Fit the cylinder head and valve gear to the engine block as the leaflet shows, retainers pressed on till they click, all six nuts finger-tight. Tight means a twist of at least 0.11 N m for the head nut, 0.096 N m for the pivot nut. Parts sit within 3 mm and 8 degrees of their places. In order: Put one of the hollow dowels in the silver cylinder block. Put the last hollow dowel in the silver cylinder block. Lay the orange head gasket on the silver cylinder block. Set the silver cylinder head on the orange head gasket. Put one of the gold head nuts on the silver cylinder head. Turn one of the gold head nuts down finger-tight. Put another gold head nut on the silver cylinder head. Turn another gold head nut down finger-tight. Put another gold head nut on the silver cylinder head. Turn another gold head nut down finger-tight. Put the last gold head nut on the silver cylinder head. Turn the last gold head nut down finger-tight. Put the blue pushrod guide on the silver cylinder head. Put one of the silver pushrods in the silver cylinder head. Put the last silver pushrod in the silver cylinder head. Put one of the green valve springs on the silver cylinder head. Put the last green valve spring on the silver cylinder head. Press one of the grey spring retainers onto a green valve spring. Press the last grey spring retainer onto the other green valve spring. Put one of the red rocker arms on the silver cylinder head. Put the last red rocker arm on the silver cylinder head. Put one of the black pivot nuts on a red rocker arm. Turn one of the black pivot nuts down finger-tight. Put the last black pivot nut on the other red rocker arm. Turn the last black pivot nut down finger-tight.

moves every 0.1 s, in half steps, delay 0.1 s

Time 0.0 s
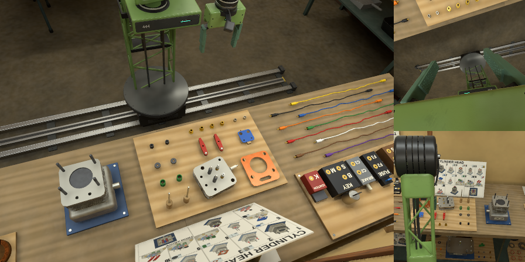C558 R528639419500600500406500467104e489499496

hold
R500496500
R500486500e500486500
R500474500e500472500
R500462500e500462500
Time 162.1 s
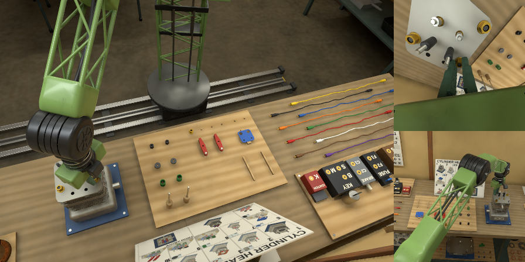C558 R443670311500600500542500591016e464556412

hold
hold
hold
hold
R500484500
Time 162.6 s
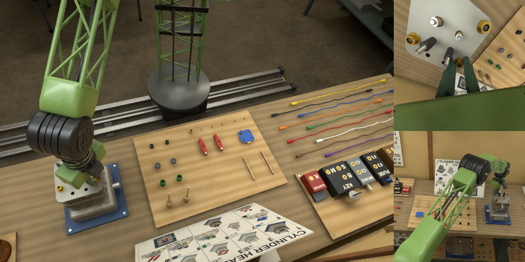C558 R443671311500600500542500591018e464556412

R500468500
R500440500
R500422500
R503424503500496500500
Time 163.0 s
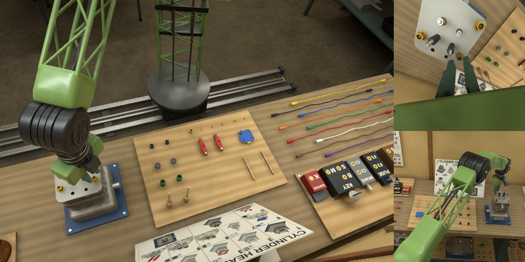C558 R443661310500600500542500591018e464552413

R507446508501492502506
R519478519503482501500
R532508532502470499500
R544530544500456500500
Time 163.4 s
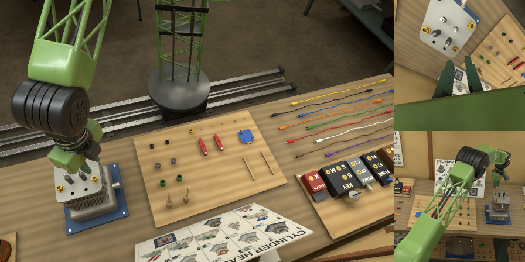C558 R446652314500600500533500595024e466544417

R556546555500444500500
R563552561500440500500
R563554563500438500500
R564554565500438500500
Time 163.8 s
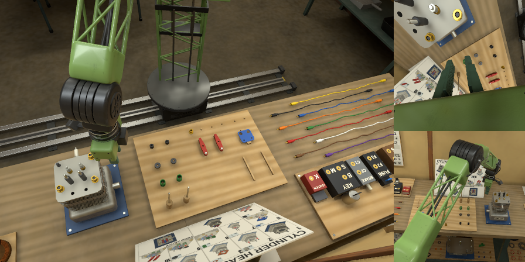C558 R458663326500600500491500600024e473536420

R566554564502438499500
R564554565502438499500
R563554563500436500500
R563554563500436500500
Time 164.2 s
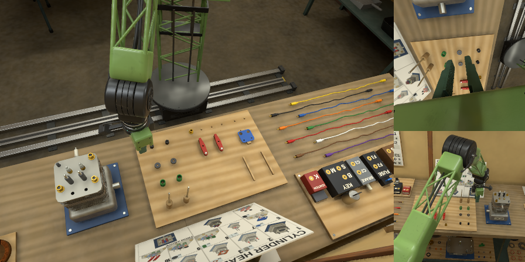C558 R472675340500600500446500584024e480531422

R563554563502438499500
R563554563502438499500
R564554565502438499500
R564554565500438500500
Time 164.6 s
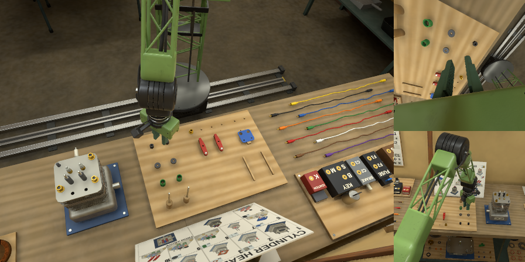C558 R486687354500600500413500550024e489530422

R563556563500438500500
R563554563502438499500
R563554563502438499500
R560552560500440500500
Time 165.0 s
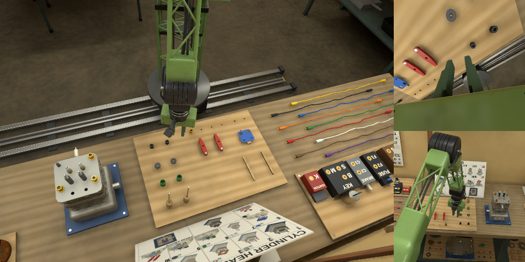C558 R500699368500600500400500504024e498532421

R554546556500446500500
R541534541500460500500
R525522525500476500500
R512510511502488499500
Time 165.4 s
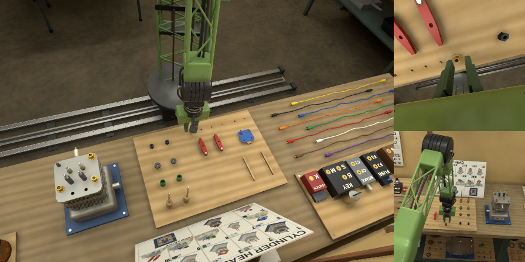C558 R510708378499600500405499469024e507536419

R503502503
hold
hold
R500512500
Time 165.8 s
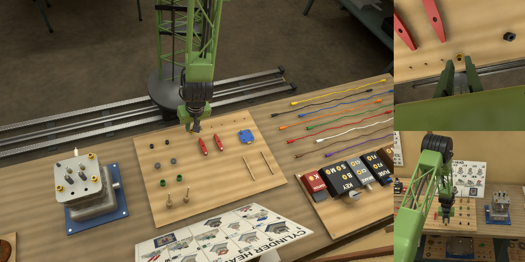C558 R511708379500600500406500466024e509536418

R500524500
R500530500
R498526501
R498514501
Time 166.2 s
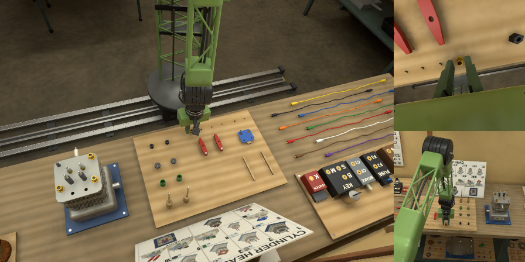C558 R511713379500600501406500466024e509540416

hold
hold
R500500500499502498476
hold
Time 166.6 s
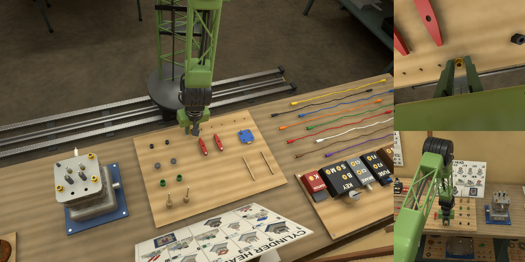C558 R511714379500600500406500466024e509541416

R500500500500500500500
hold
hold
hold
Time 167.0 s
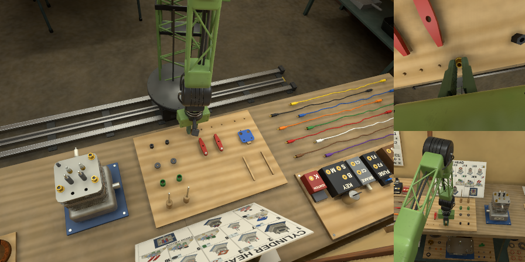C558 R511714379500600500406500467012e508541416

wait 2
R497486499500498500500
R492472494500494500500
R471462482498480501500
R449458468500466500500
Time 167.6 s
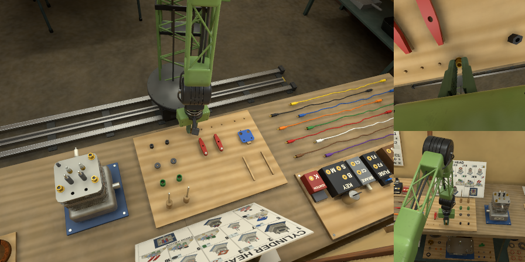C558 R511711379500600500406500465012e508539417

R433452457500454500500
R423448452500448500500
R420446451500446500500
R420446451500446500500
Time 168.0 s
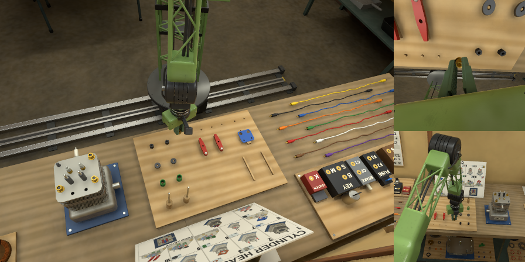C558 R497701370500600500423500437012e497533420

R420448451501446502500
R420448451501444502500
R420448451498444501500
R420446451498446501500
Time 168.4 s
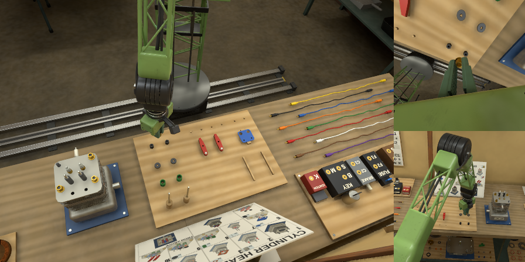C558 R477688358500600501460501408012e482529423

R420446451500446500500
R420448451500446500500
R420448451500446500500
R420448451500446500500
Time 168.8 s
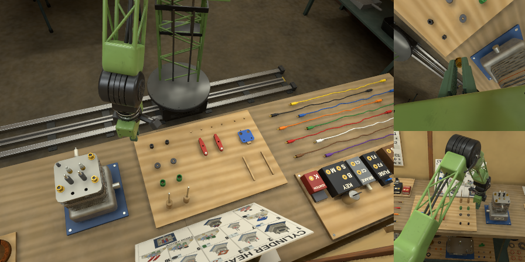C558 R462678349500600500495500400012e474528425

R420450449498444501500
R419454447498444501500
R415462446500442500500
R412472445500440500500
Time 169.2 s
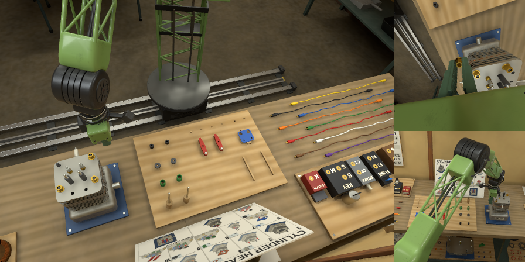C558 R444666338500600500536500407012e464531425

R412482445498440501500
R418486449498442501500
R432498460498452501500
R449508467500464500500
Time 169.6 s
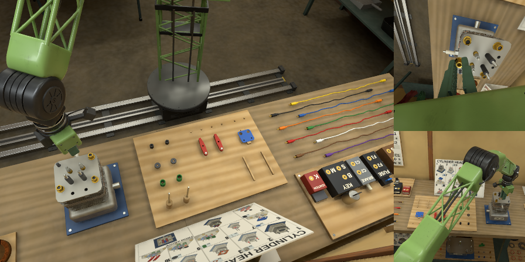C558 R423661325500600500577500436012e452543421

R465516478500476500500
R476520485498484501500
R487514492
hold
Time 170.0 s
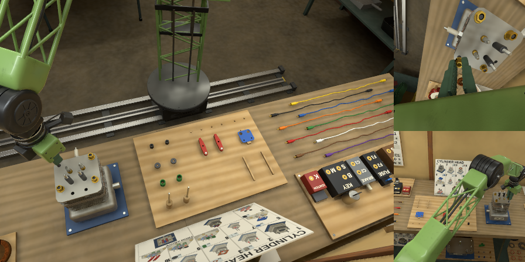C558 R417664321500600500586500449012e448550419

hold
hold
R502506499
R502514499
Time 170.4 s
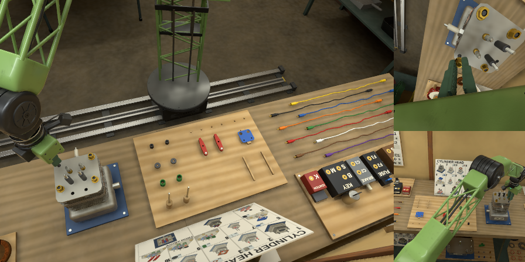C558 R416665320500600500586500449012e448550419

R500518500
R501516502
R501514502
R500514500
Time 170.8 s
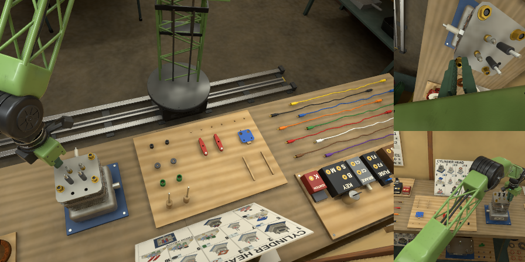C558 R416668320500600500586500449012e448552418

hold
hold
R500502500500534500500
R500502500500568500500
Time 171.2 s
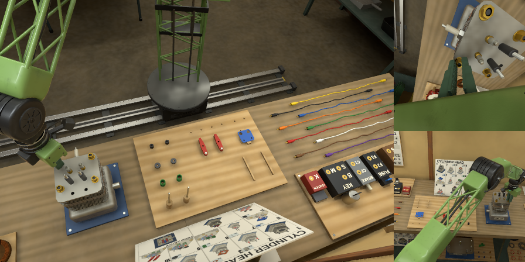C558 R416670320500600500586500449012e448553418

R500502500500580500500
R500502500500582500500
R500502500500582500500
R500502500502582499500
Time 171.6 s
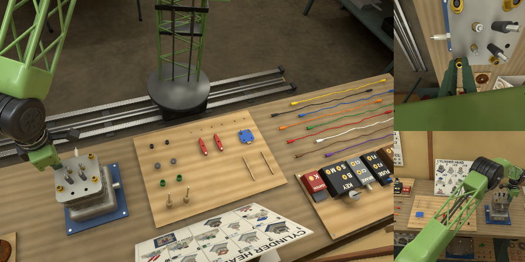C558 R416670320500600500539500408012e448552418

R500502500502582499500
R500502500500582500500
R500502500500582500500
R500502500500582500500
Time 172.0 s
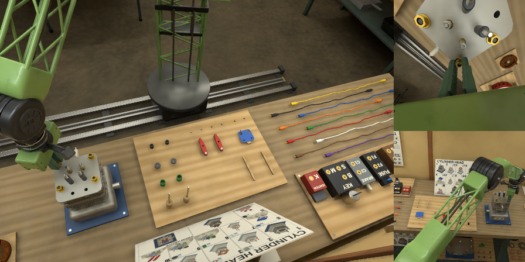C558 R416670320500600500486500401012e448553417

R500502500500582500500
R500502500500582500500
R500502500500582500500
R500502500500582500500
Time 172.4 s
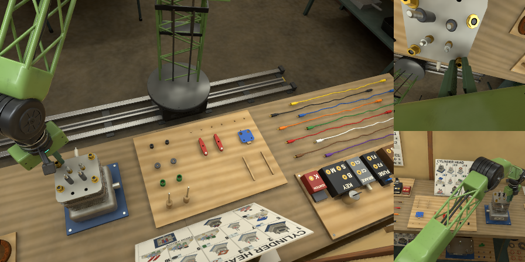C558 R416670320500600500430500428012e448553417

R500502500500580500500
R500502500500580500500
R500502500500582500500
R500500500500582500500
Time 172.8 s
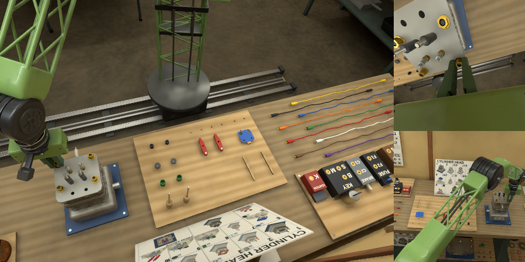C558 R416670320500600500402500481012e448553418

R500500500500582500500
R500500500500582500500
R500500500500582500500
R500500500500582500500
